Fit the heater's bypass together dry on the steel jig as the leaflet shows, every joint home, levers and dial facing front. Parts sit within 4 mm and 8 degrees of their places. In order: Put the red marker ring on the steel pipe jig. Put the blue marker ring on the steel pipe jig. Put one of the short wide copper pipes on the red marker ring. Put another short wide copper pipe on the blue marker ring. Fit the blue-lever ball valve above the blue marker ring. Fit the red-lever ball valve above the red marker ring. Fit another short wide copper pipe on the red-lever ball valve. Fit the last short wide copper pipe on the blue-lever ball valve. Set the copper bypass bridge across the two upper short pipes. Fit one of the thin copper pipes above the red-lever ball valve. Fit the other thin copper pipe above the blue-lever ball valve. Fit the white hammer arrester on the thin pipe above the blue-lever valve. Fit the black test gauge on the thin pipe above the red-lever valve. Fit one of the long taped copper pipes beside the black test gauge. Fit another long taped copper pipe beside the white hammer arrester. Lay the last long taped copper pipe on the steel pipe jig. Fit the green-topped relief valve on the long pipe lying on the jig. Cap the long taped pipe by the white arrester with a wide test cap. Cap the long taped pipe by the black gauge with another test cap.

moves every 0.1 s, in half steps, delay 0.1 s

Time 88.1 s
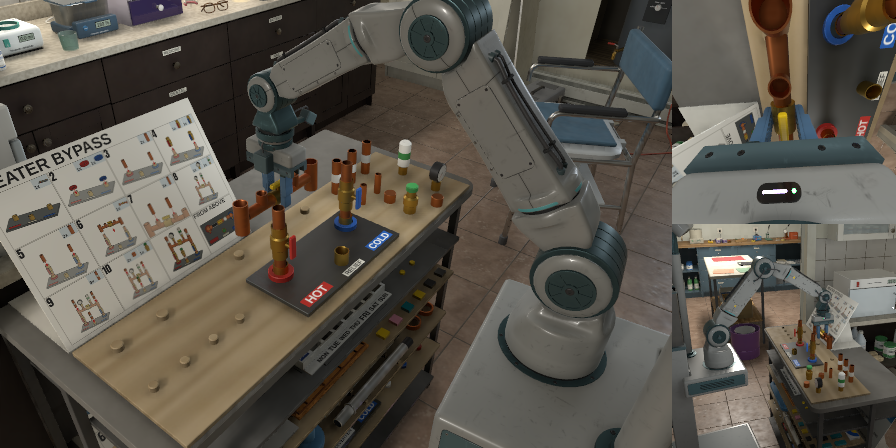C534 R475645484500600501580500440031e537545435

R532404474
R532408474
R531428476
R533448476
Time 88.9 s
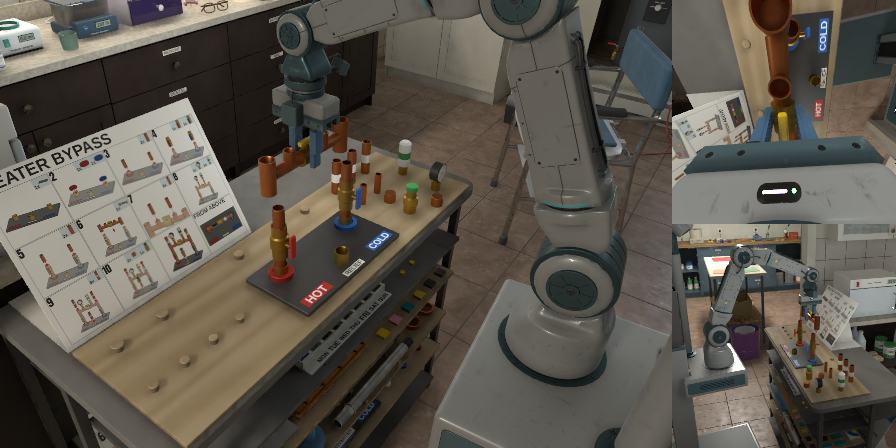C534 R490619473500600501580500440031e557532423

R508510494500500500500
hold
hold
hold
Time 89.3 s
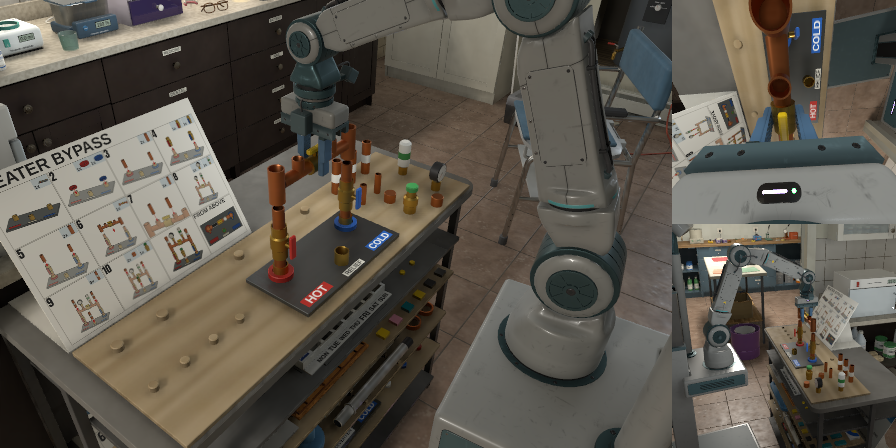C534 R493621471500600501580500440031e559531422

R500508500
R500516500
R500522500
R500520500
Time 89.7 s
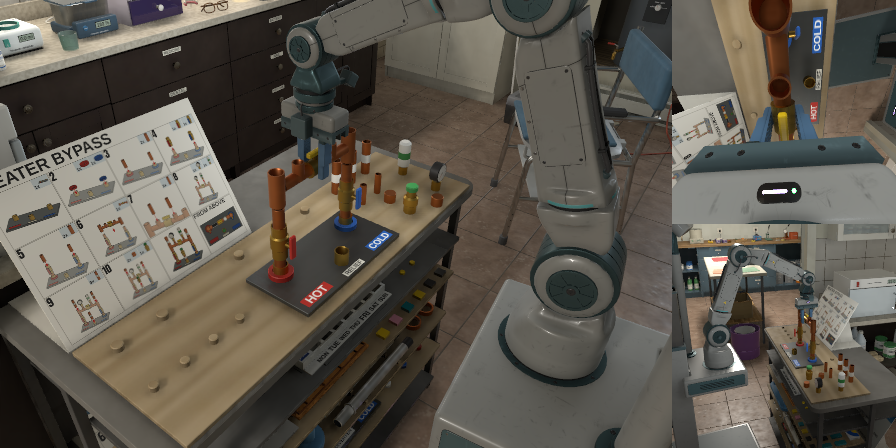C534 R493624471500600501580500440031e558531422

R502520499
R500518500
R500514500
R500510500
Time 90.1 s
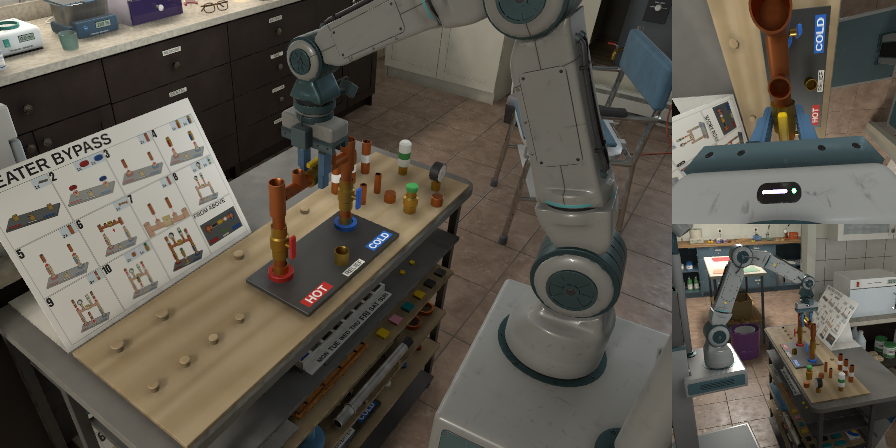C534 R493628471500600501580500440031e557532423

R500504500
R500500500
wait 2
R500502500500500500512
hold
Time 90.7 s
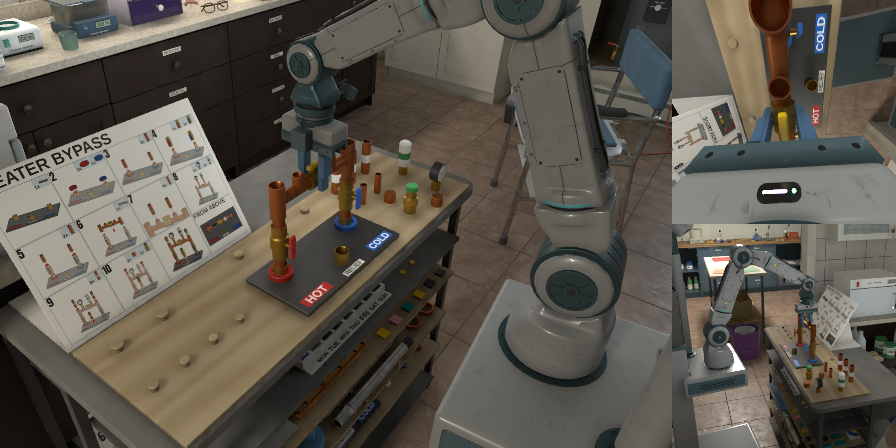C534 R493629471500600501580500440035e557532423

hold
hold
R502488499
R502466499
R501446502
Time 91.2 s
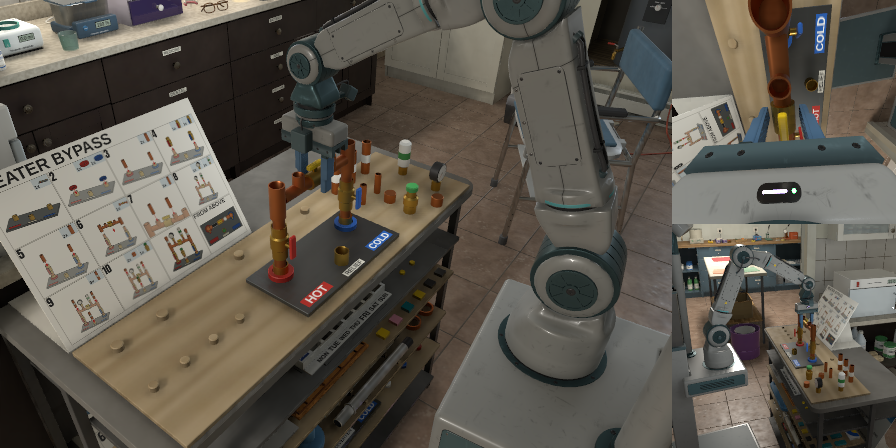C534 R493628471500600501580500440043e558531423

R502434504
R508440514
R517456530
R530476552500500500493
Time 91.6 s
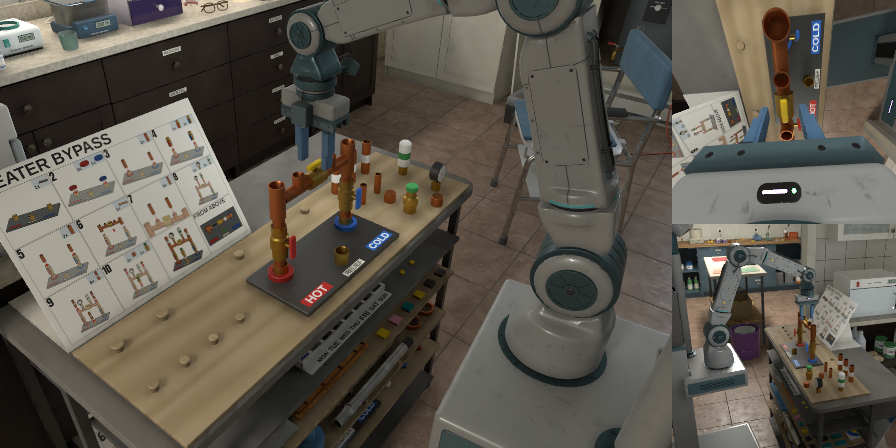C534 R494615473500600501580500440043e561530422

R541488574
R549494588
R551498593
R549502588
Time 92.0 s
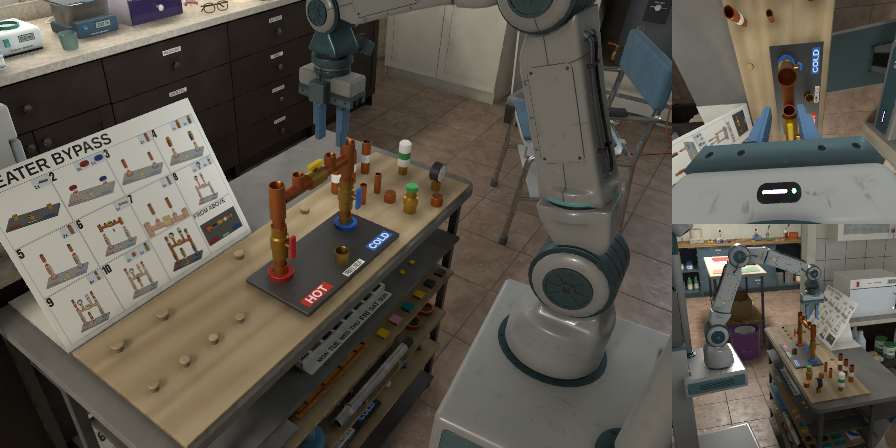C534 R503613489500600501580500440036e561531427

R542506576
R533522560
R525544544
R519568535
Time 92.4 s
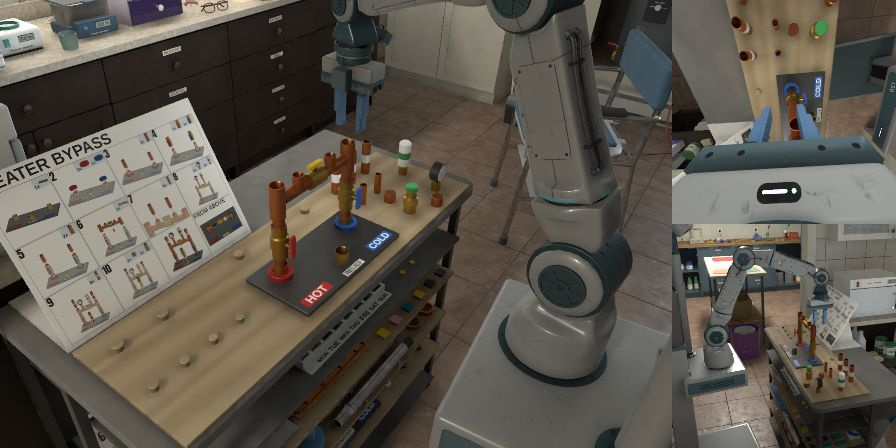C534 R511616503500600501580500440036e560534434

R518586534e474520532
R522596537
R522598538500500500500
R522594537
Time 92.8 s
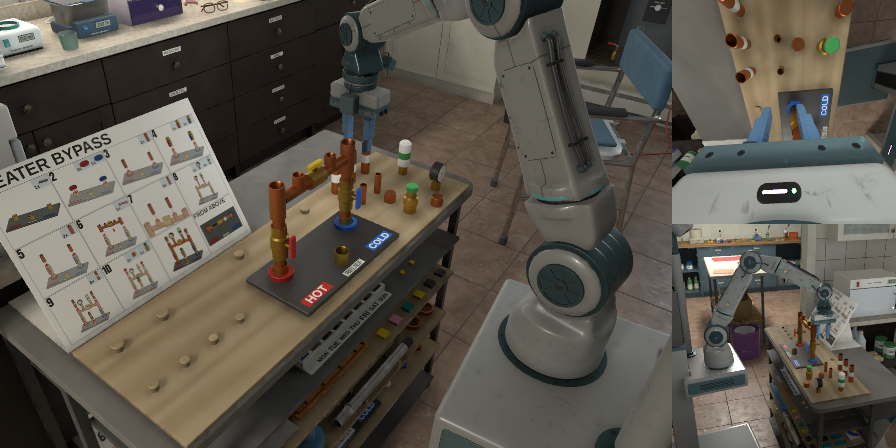C534 R515634510500600500580500440036e554539442

R518590534
R514574524
R508552514500502500500
R504530505
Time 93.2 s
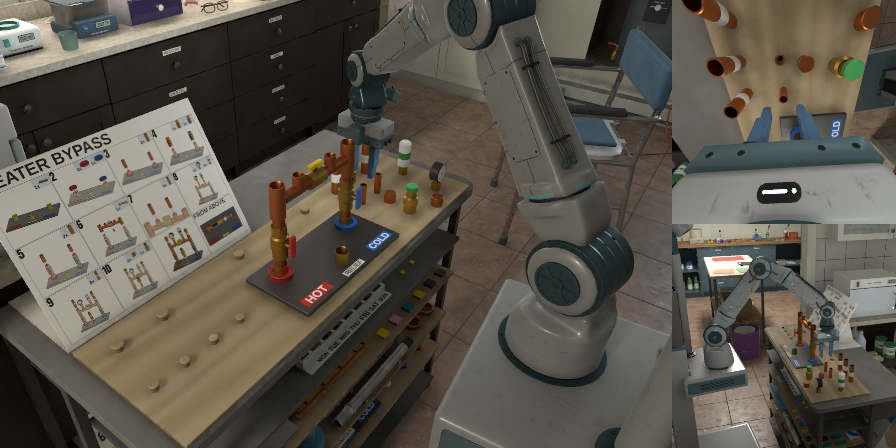C534 R519651517500600500580500440036e551545451

hold
hold
hold
R500500500
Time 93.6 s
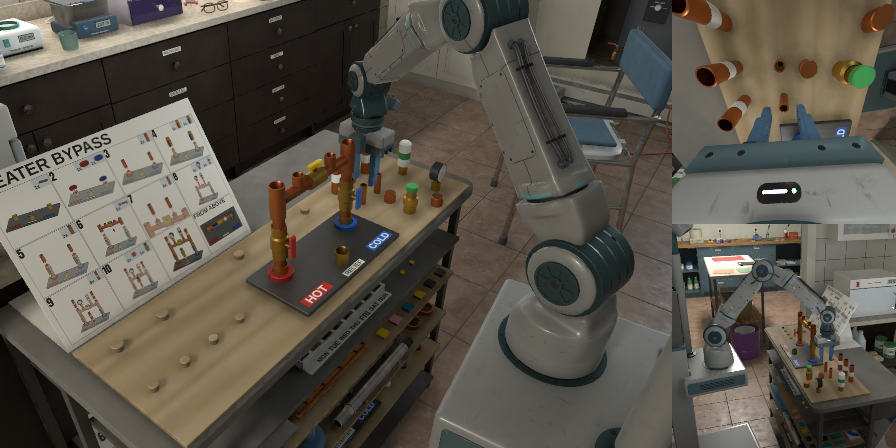C534 R519654517500600500580500439036e551545451

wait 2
R500514500
R498530501
R498538501
R500536500500498500500
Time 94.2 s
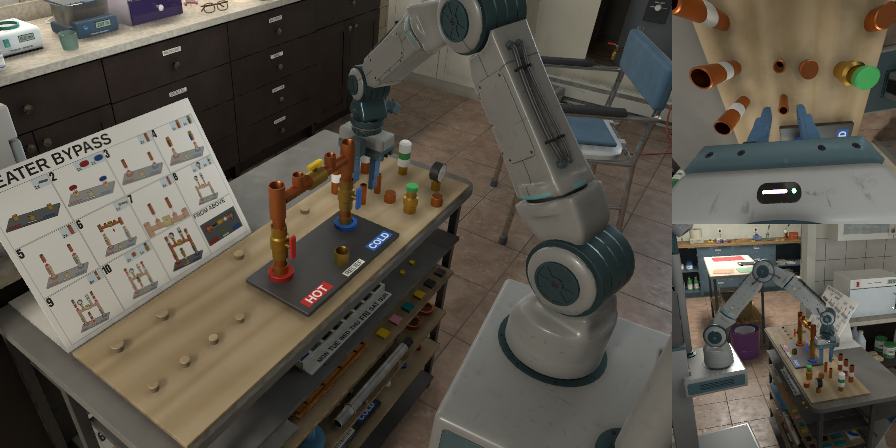C534 R519658517501600500580499439036e549547453

R502524499
R500514500
hold
R499502498
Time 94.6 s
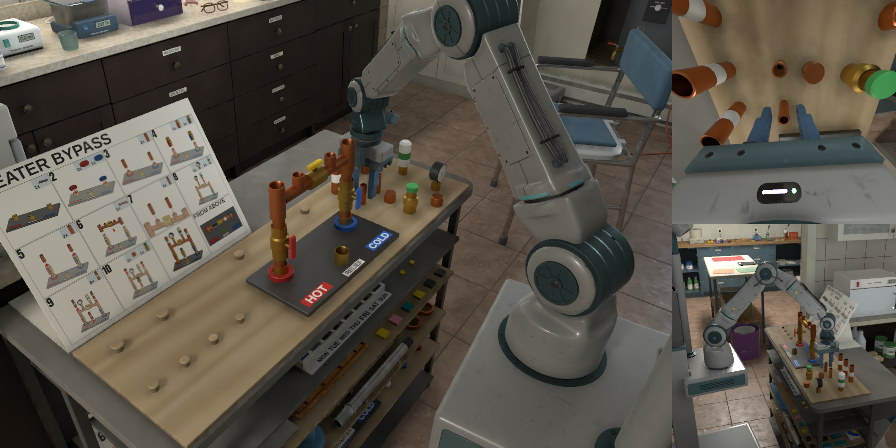C534 R519663517501600500580499440036e549549455

R499500498500500500464
hold
hold
hold
